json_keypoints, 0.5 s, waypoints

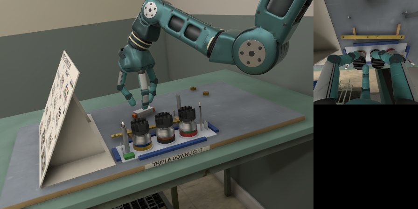R 408 322 957, 0 1 -100, -42 -91 -1, 37, tips 0 -27 153, 23 13 152, -23 13 152. Base. Camera -315 391 1219, 92 -14 -36, -19 -97 -11
{"arm": {"points": [408.1, 320.7, 1076.6, 419.4, 347.6, 956.8, 395.8, 296.1, 956.4], "thumb": [0.0, -26.6, 152.5], "index": [23.1, 13.3, 152.4], "middle": [-23.1, 13.3, 152.4]}, "base": [0.0, 0.0, 0.000]}

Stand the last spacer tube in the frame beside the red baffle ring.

{"arm": {"points": [528.5, 187.2, 1078.3, 550.3, 205.0, 958.3, 507.0, 169.0, 958.3], "thumb": [0.0, -26.1, 152.5], "index": [23.2, 13.1, 152.8], "middle": [-23.5, 13.9, 152.3]}, "base": [0.1, 0.0, 0.000]}
